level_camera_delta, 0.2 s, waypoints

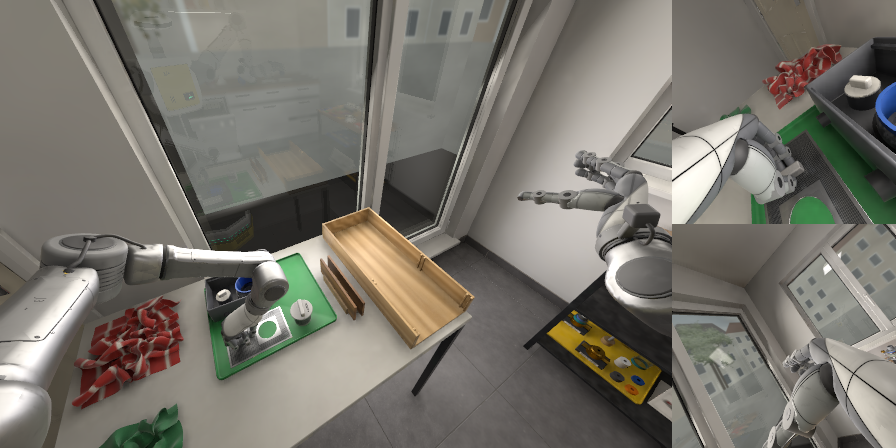R 394 208 385, -29 17 94, 87 -37 34, 104, tips 9 -10 133, 25 112 135, 7 113 135, -11 113 131. L -265 697 330, 0 100 0, 88 0 48, 10, tips 16 -35 134, 26 -61 136, 7 -61 135, -11 -43 71. Base. Camera 720, 0 64 77, 100 0 0

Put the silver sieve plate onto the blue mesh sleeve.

R500500500500500500500 L500500500500500500490t502478492i498510496m499509495r500500497 B500500500
